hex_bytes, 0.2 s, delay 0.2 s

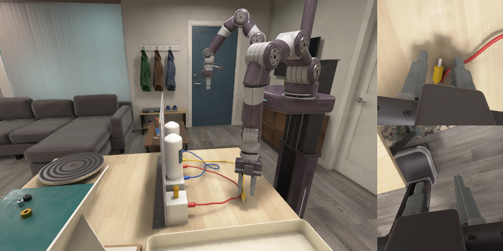R 135 165 1314, -1 100 1, -3 -1 100, 38. L 220 473 589, -6 97 -23, -96 1 29, 34. Base. Camera 540, 0 33 95, 100 1 0

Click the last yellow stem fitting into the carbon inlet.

80080080080080080097B7A98068C97EF7F77FBA2B800800800
